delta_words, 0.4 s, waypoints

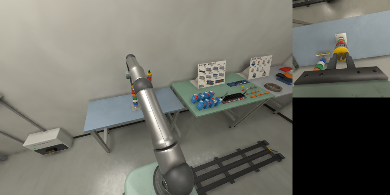R -115 525 729, 0 100 0, -98 0 -20, 27. Base. Camera 1590, 0 69 72, 100 0 0

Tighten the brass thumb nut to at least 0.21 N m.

R up 1 cw 51 close 11 B500500500
